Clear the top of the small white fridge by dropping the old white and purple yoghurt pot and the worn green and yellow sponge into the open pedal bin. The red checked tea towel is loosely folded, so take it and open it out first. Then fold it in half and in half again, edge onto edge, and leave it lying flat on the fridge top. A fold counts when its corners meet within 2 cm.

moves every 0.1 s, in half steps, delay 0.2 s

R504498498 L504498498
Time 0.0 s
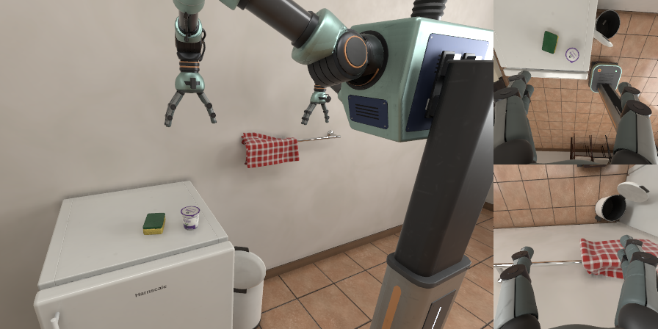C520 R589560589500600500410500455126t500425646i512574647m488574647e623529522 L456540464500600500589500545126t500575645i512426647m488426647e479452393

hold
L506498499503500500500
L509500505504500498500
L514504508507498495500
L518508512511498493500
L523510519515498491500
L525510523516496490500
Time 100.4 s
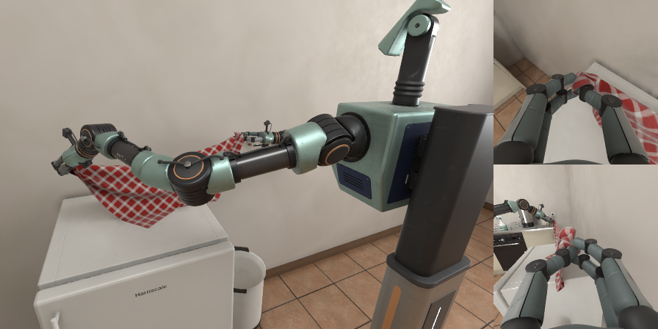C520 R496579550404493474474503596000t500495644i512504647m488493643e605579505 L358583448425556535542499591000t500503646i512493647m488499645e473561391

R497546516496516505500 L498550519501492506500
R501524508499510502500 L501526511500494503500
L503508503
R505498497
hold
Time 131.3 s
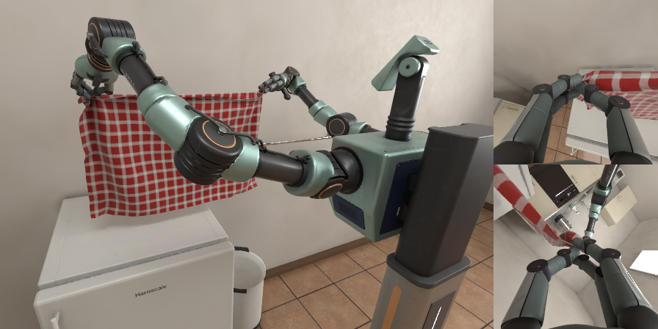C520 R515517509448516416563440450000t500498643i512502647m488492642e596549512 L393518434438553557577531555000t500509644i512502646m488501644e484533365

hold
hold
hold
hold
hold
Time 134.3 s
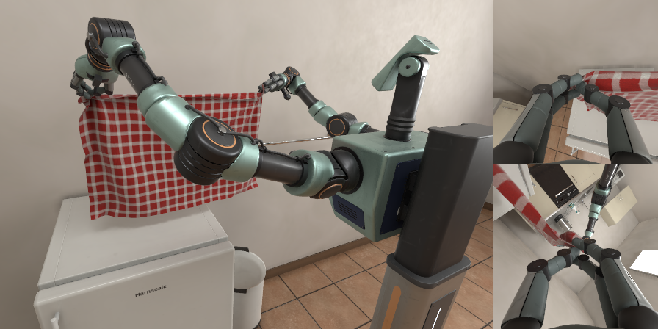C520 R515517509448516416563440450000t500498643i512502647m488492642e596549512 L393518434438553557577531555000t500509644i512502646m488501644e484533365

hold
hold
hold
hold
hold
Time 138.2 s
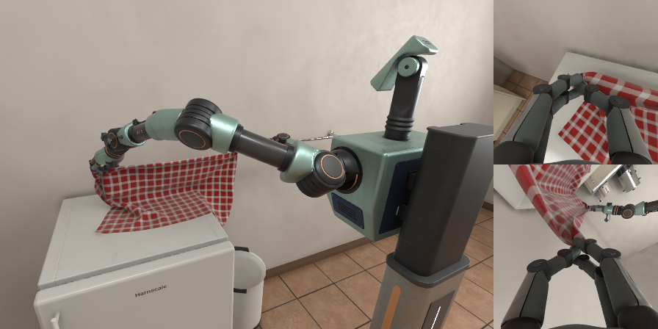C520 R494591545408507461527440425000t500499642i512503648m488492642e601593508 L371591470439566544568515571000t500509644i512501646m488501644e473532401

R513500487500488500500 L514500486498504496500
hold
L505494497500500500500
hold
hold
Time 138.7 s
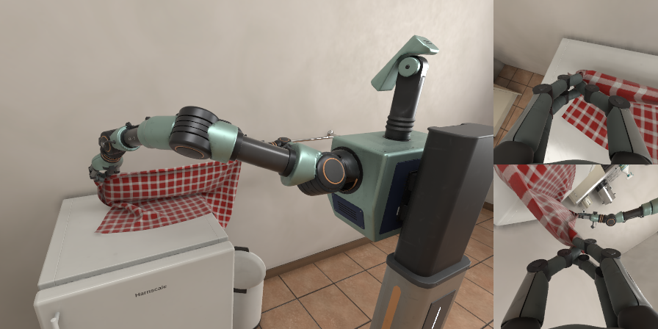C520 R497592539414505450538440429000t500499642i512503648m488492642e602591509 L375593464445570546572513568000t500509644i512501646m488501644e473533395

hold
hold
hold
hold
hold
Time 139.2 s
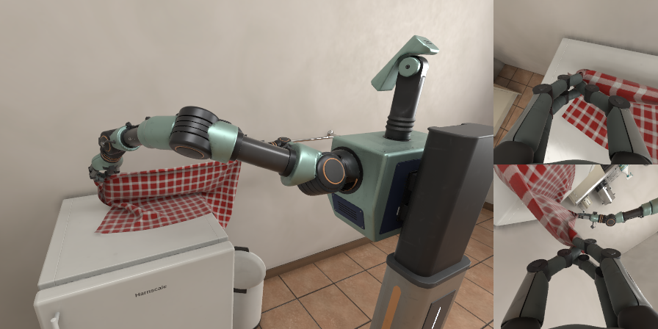C520 R497592539414505449538440429000t500499642i512503648m488492642e601591509 L375593464445570546572513568000t500509644i512501646m488501644e473533395

hold
hold
hold
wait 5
R517502485500488500500 L514500488489506501500
R529508470500478500500 L523506480479512501500
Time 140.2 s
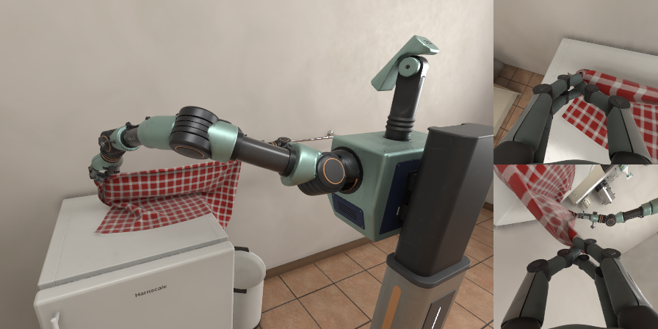C520 R497592539414505450538440429000t500499642i512503648m488492642e601591509 L375593464445570546572513568000t500509644i512501646m488501644e473533395

R537510460500476500500 L528508474473514502500
R535510459500480500500m500484490 L527508473472514500500
R532508464500484500500 L524506476472516500500
R524506473500488500500 L519504482473516502500
R517504483 L513502490472516503500
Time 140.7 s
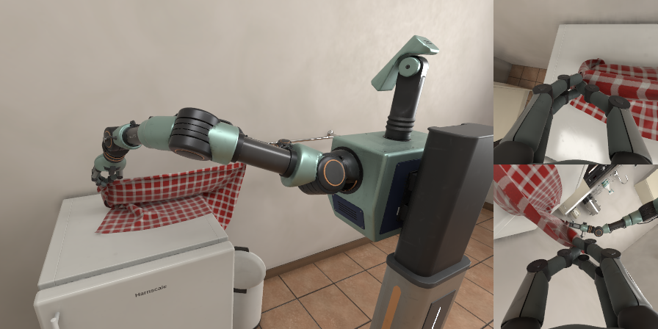C520 R504595530424505435549440437000t500498642i512503648m488492642e602594508 L380596459450579536580527554000t500509644i512501646m488501644e473533392

L507498498473514502500
L504496501483508499500
hold
hold
R504496498
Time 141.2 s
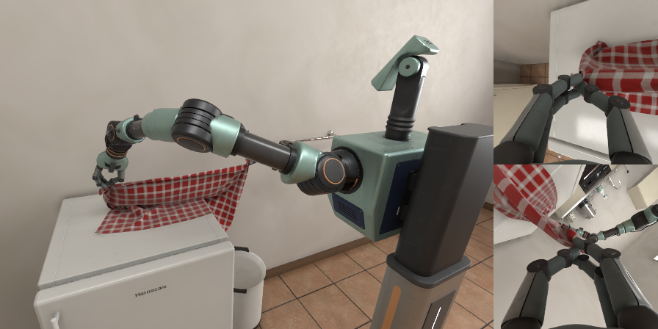C520 R506596528426505433551440439000t500498642i512503648m488492642e602596507 L382596458452584526584536540000t500509644i512501646m488501644e474530397

hold
L504498498
R506508499e499502504 L504506498e499510504
R504522498e499518504 L504522498e499526504
R504538498e499532504 L504538498e499540504
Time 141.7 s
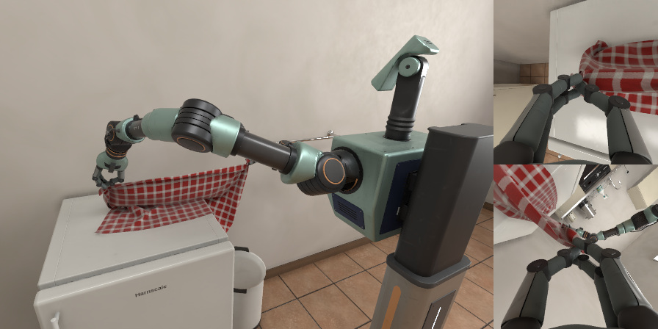C520 R506597528426505433551440439000t500498642i512503648m488492642e602596507 L381597458452584526584536541000t500509644i512501646m488501644e474530398

R504548498e499536504 L504548498e499546504
R506546499e501534506 L504546498e499544504
R506540499e499534504 L504540498e499542504
R504536498e499534504 L504534498e501540506
R504536498e499534504 L504534498e501540506
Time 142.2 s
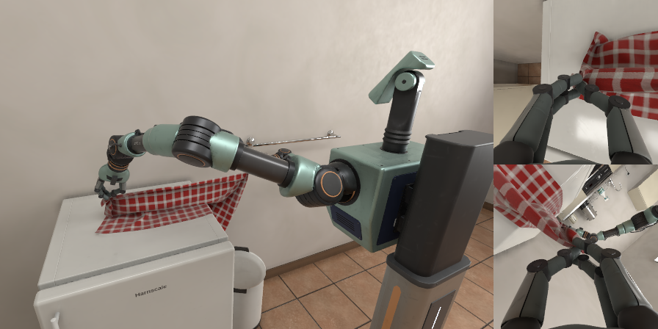C520 R506609528426505433551440439000t500498642i512503648m488492642e603606507 L381609458452584526584535541000t500509644i512501646m488501644e474541398

R504534498e499534504 L504532498e499540504
R504522498e497532503 L504522498e502536504
hold
hold
hold
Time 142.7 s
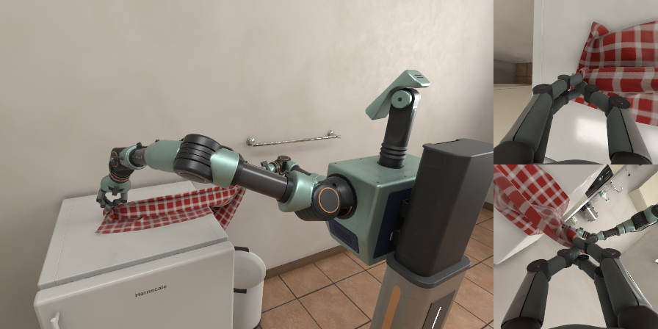C520 R506616528426505433551440439000t500498642i512503648m488492642e602616507 L382617458452584526584535541000t500509644i512501646m488501644e474550397

hold
hold
hold
hold
hold
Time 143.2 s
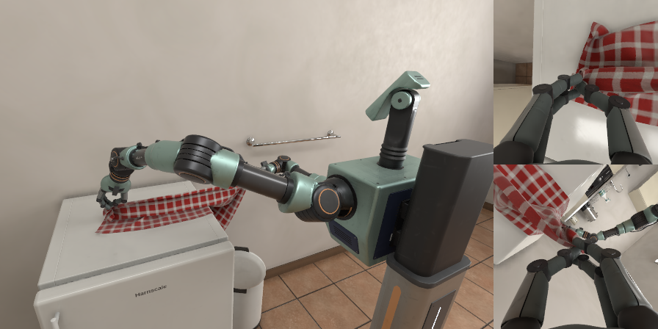C520 R506616528426505433551440439000t500498642i512503648m488492642e602615507 L382616458452584526584535541000t500509644i512501646m488501644e474550397

R500474510500502503500 L495472516501502508500
R495448522500506503500 L485446534502502514500
R492430529500512500500 L481428549502502520500
R492432529500516500500 L481428549504502521500
R489430530500520500500 L477428551505502522500
R486430530500520500500 L476430552507502523500
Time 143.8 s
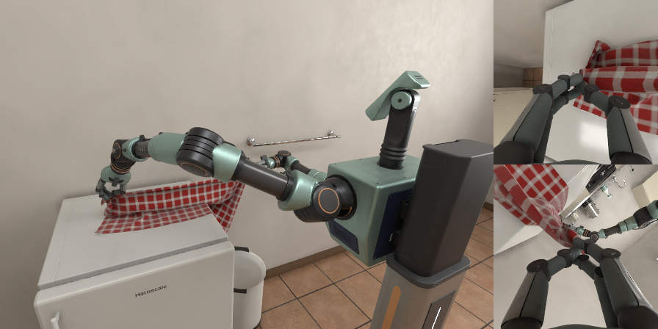C520 R504606533422505438547440436000t500498642i512503648m488492642e602611509 L378606465444578528581543540000t500509644i512501646m488501644e476544405

R485432534500516500500 L474430558510502526500
R484438539500512500500 L471434561513500528500
R482470545500514500500 L471468561511500524500
R480502548500516500500 L472506560509500520500
R486540537500516500500 L481544543
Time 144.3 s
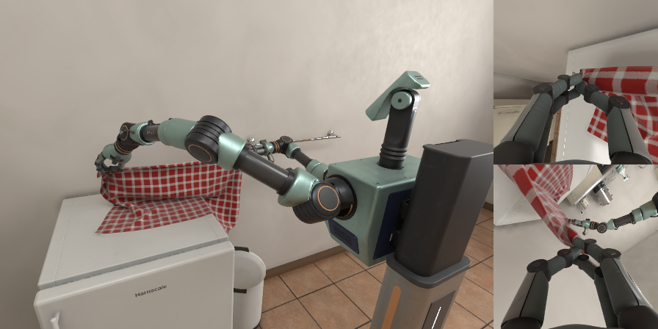C520 R499589542414505449538440430000t500499642i512503648m488492642e601601513 L370588481429562534570557544000t500509644i512501646m488501644e478543419

R495562522500512500500 L491566521
R507574498500504500500 L503572493498502496500
R518568478502494501500 L517568470493502489500
R526564462502486501500 L525560453490502484500
R531558455500484500500 L531556445488502483500
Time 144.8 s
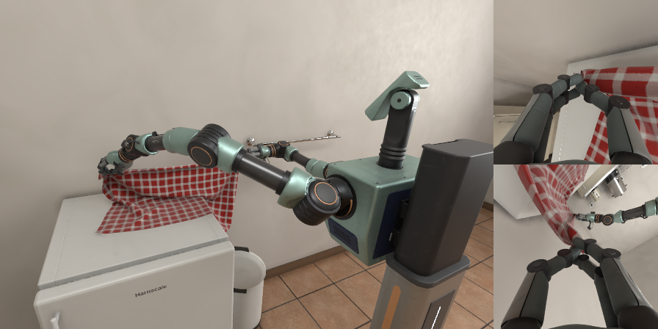C520 R496602548410505457532440427000t500499642i512503648m488492642e602604513 L366602488427559535568559544000t500509644i512501646m488501644e476550425

R534558451501482498500 L536554436487502482500
R534550448500480500500 L537550432485504480500
R538548443496480505500 L541548423483506476500
R537542445494480508500 L544544423482506475500
R533536449495480506500 L542538429483506476500
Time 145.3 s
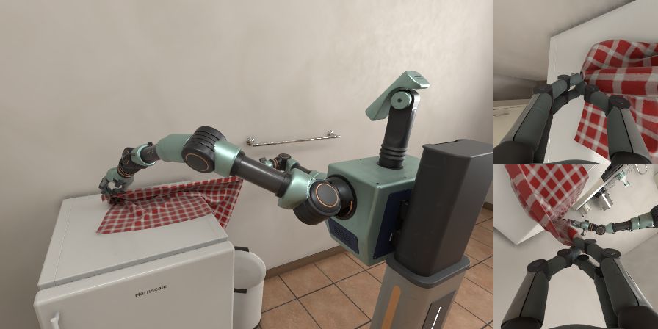C520 R503617536418504444543440433000t500499642i512503648m488492642e604616508 L374616474439573530578551535000t500509644i512501646m488501644e474550413

R527524460499480504500 L534528442487504482500
R518512478 L522516466490502490500
R509504492500494500500 Lm500518489
hold
hold
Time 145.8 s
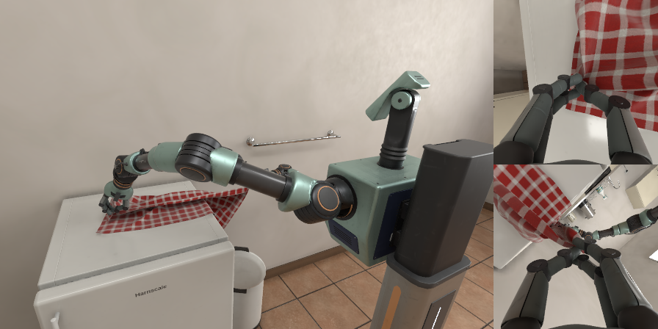C520 R508624527426499433554440441000t500498642i512503648m488492642e604619506 L381624461451584523586542527000t500509644i512501646m488501644e473551404

hold
R504496498 L504496495
hold
hold
hold
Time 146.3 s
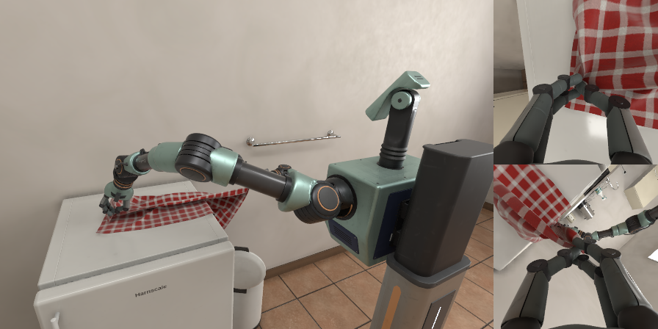C520 R508624527426499432554440441000t500498642i512503648m488492642e604619506 L381625460452585523587542527000t500509644i512501646m488501644e473551404

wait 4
R506514505495504496500 L505508504
R507528511493508492500 L506518512501502498500
R506538515495510493500 L506524515
R506536515497510497500 L504524514
R507536513498510499500 L504524514503500500500
R507532511500508500500 L507520511
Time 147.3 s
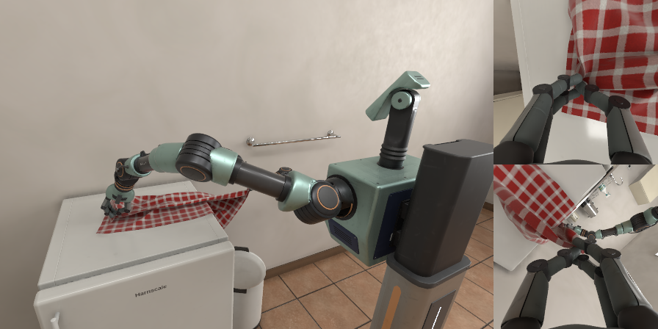C520 R509630529423500436549436441000t500498642i512503648m488492642e606621506 L382629463453585524587541526000t500509644i512501646m488501644e473552408

R507520501 L509512495499500494500
R505504491 L509502479499502489500
R504496483500498500500 L509498469498502486500
R504496483500494500500 L511496468498502486500
R504496485500490500500 L511496470498502486500
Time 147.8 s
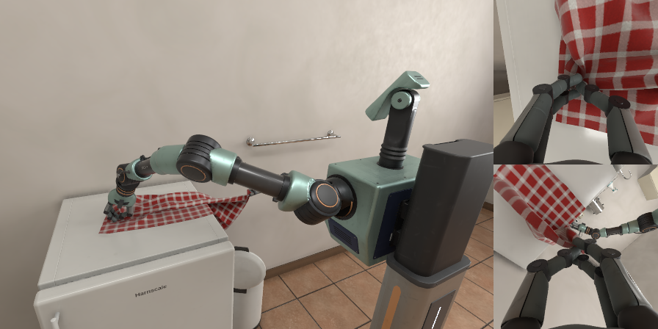C520 R509636530420500440546436439000t500499642i512503648m488492642e607624505 L383633462458587524589536526000t500509644i512501646m488501644e472554409

R503496487500490500500 L510496472498500486500
R503496490 L508498481
hold
hold
hold
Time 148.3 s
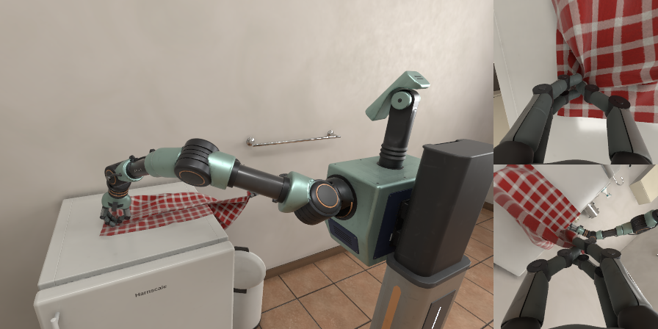C520 R509636527424500435550435442000t500498642i512503648m488492642e606621506 L384633456467591524593527525000t500509644i512501646m488501644e472555407

hold
hold
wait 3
R507482495491496492500 L504482498
R509466492483492483500 L507468498
R510458490479490481500 L507460498500498503500
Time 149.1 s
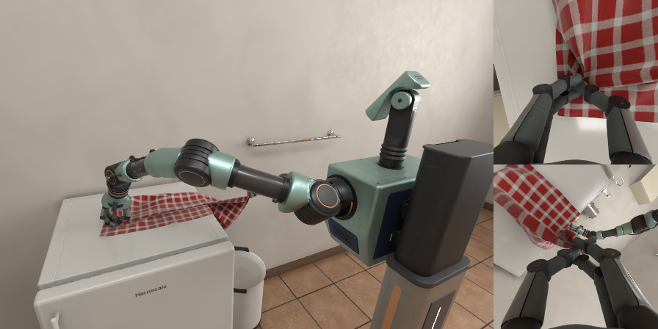C520 R509635527424500435549433444000t500498642i512503648m488492642e606621506 L384632456467591523593527525000t500509644i512501646m488501644e472555407

R510458490479490481500 L507460498
R509458492478490480500 L507460498500498503500
R511458493479490478500 L506462499
R512458492479490478500 L506462499
R510458490479490478500 L504460498500498503500
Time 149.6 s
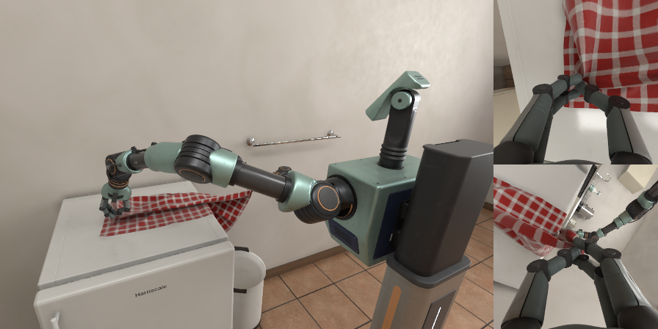C520 R511625525430500428539416462000t500498642i512504648m488492642e604618507 L385623456465591523592529526000t500509644i512501646m488501644e473551403

R510460490479490478500 L507460498
R509458492479490478500 L507460498500498503500
R511456493480490477500 L507460498
R511462493482490478500 L506464499499498502500
R509476495490494487500 L504476498
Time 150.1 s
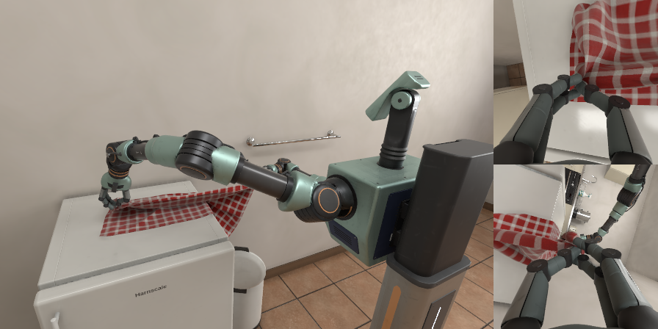C520 R513614523437500422522404482000t500498643i512504648m488492642e603614508 L386613456463590523591530528000t500509644i512501646m488501644e474547401

hold
hold
R504498498
hold
L504498498
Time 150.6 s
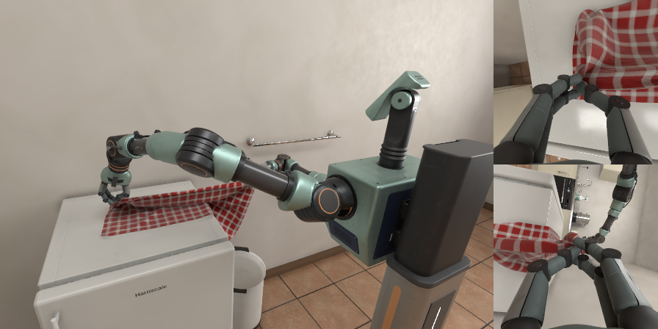C520 R513611522439500421517402487000t500498643i512504648m488492642e602613509 L386611456463590522591531528000t500509644i512501646m488501644e475546401

hold
hold
hold
R504500498500498500500 L504500495500500503500
R504508495504496498500 L506512489497496510500
R505516491509492495500 L507526485492494517500
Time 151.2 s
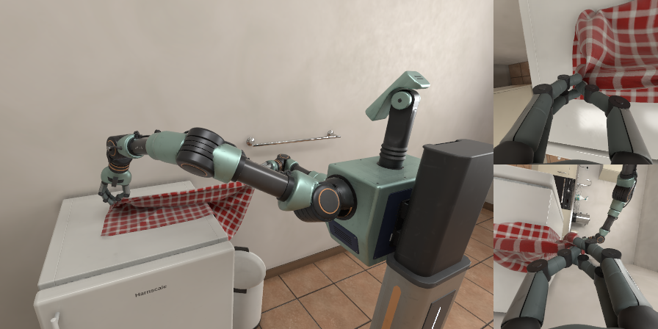C520 R513611522439500421517402487000t500498643i512504648m488492642e602612509 L386611456462590522591531528000t500509644i512501646m488501644e475546400

R504520488512490492500 L509532482490492522500
R504520488512492492500 L508530483488492524500
R504522488509494495500 L508532483488494524500
R506522489 L508532483488494524500
R508522491 L508532483490492525500
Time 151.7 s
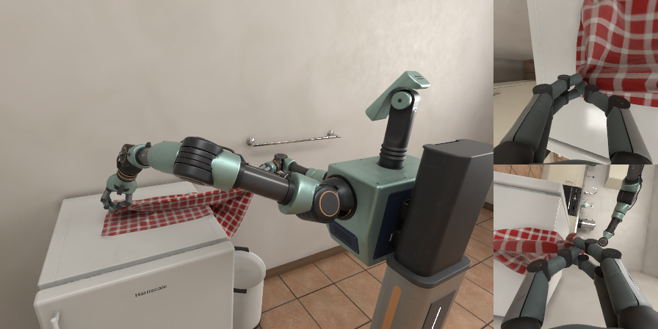C520 R513616520445509417512403481000t500498643i512504648m488492642e600607510 L387618453447584513583548530000t500509644i512501646m488501644e474551391

R509524489499500502500 L508530483490492522500
R510520490496500505500 L511528483
R515518494492500507500 L515526484499498502500
R519518495489500507500 L517524485501500496500
R521518493488500508500 L517522485501500493500
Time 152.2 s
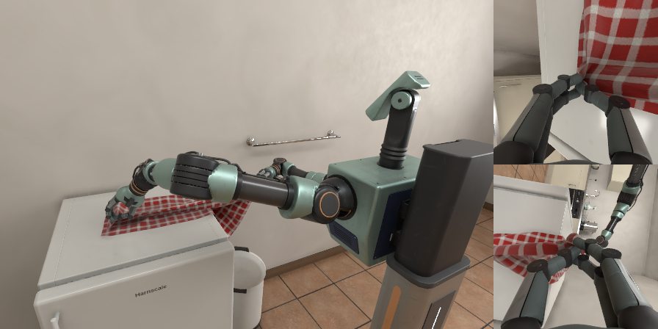C520 R513622517445507417513402483000t500498643i512504648m488492642e601611508 L389626450434575505573562530000t500509644i512501646m488502643e473559385

R518516494490500510500 L517522485499500494500
R517516495490500510500 L517522485499500494500
R512510497492500507500 L512514489
L505504491
L503500493500500500500
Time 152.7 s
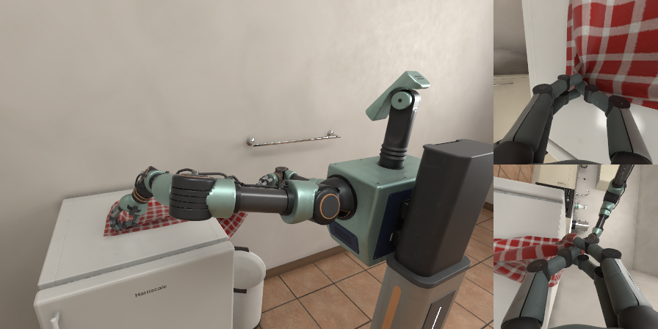C520 R517626516445495417520402492000t500498643i512504648m488492642e603615508 L393632448438579506576557530000t500509644i512501646m488501643e473567380

hold
L502498494
hold
hold
hold
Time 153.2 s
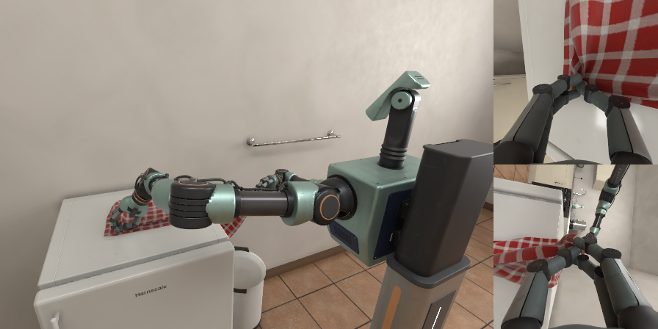C520 R517626516445494417520402493000t500498643i512504648m488492642e603615508 L393632447438579506576557530000t500509644i512501646m488501643e473568380

hold
hold
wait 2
L502500494494498495500
L501502496487496487500
L503500500484496482500
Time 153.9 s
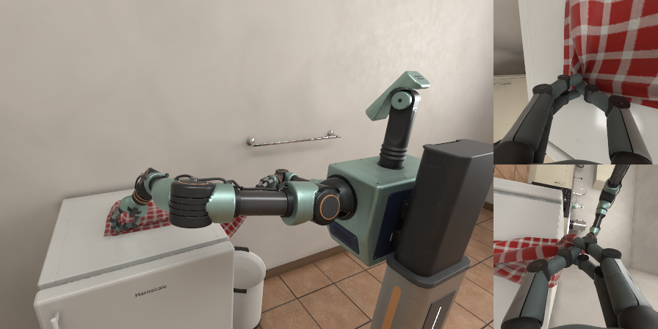C520 R517626516445494417520402493000t500498643i512504648m488492642e603615508 L393633447439579506576557530000t500509644i512501646m488501643e473565381

L505500504483496479500
L503502503482494478500
R505498497 L502502501482494478500
L503502503487496484500
hold
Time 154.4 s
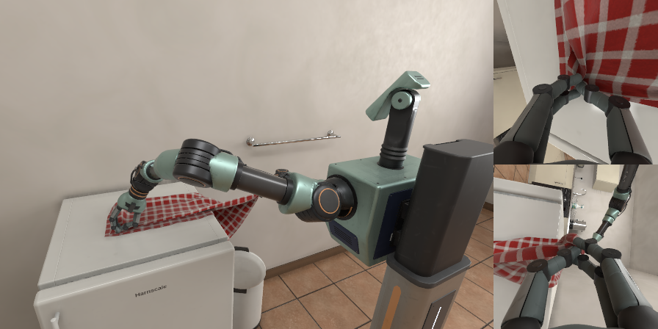C520 R517626516445494417520402493000t500498643i512504648m488492642e603615508 L393633447453588491584548526000t500509644i512501646m488501643e473549404

hold
hold
hold
hold
L503502497
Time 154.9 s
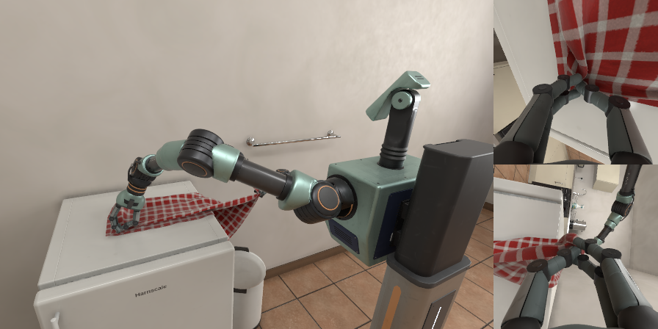C520 R517626516445494417521402493000t500498643i512504648m488492642e603616507 L393633448457590487586544525000t500509644i512501646m488501643e474549407

Rt500520486i500477485m500490492
Rt500503496i500494494m500507500
Rt500484502i500513498m500524503
Rt500478503i500518499m500529504
Rt500474504i500519499
Rt500481503i500513500
Rt500494501i500505500m500508501
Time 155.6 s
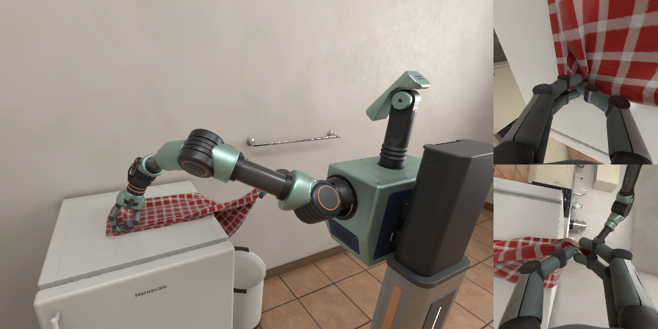C520 R517626516445494417521402493020t500480644i512519646m488515645e603616507 L393633448457590487586544525000t500509644i512501646m488501643e474549407

Rt500501501i500500501
hold
Rt500502500 L503504497
hold
hold
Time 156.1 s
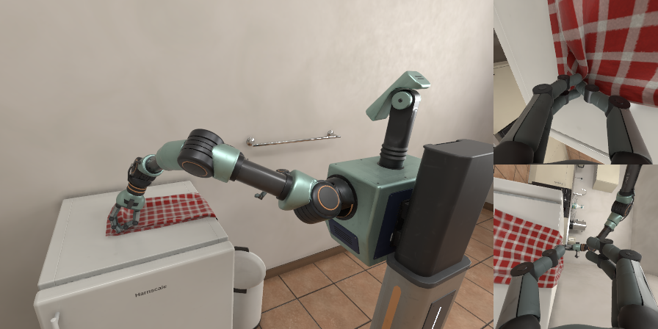C520 R517626516445494417521402493031t500475646i512524647m488523646e603616508 L393633448457590487586544525000t500509644i512501646m488501644e474549408

hold
L503502497
R500498497
hold
L503504497
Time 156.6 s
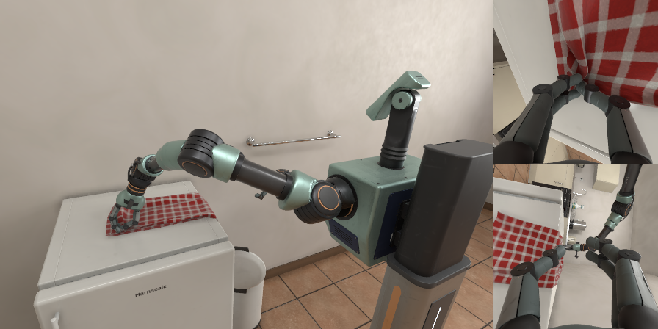C520 R517626516445494417521402493030t500476645i512523647m488523646e603615508 L393633448457590487586544525000t500509644i512501646m488501644e474549408

hold
hold
R517500514490504497500
R535502530481510495500 L503502497
R546504542476518491500
